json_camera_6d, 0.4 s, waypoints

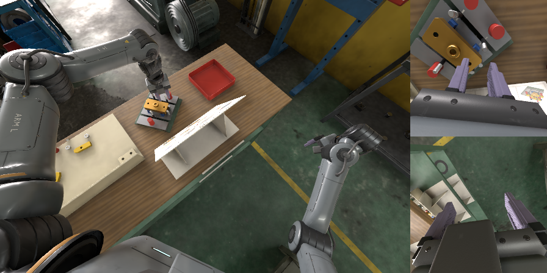R 475 79 667, 0 36 93, 35 87 -34, 94. L -207 -200 778, 0 36 93, 94 -33 13, 36. Base. Camera 777, 0 -36 -93
{"right": {"position": [0.475, 0.079, 0.667], "rotation": [0.935, -0.331, 0.128, 0.355, 0.872, -0.336], "gripper": 0.094}, "left": {"position": [-0.207, -0.200, 0.778], "rotation": [-0.354, -0.873, 0.336, 0.935, -0.330, 0.126], "gripper": 0.036}, "base": [0.000, 0.000, 0.000]}

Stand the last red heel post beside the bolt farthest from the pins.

{"right": {"position": [0.474, 0.080, 0.667], "rotation": [0.935, -0.331, 0.129, 0.355, 0.872, -0.337], "gripper": 0.094}, "left": {"position": [-0.355, -0.136, 0.758], "rotation": [-0.311, -0.904, 0.294, 0.950, -0.293, 0.107], "gripper": 0.040}, "base": [0.000, 0.000, 0.000]}
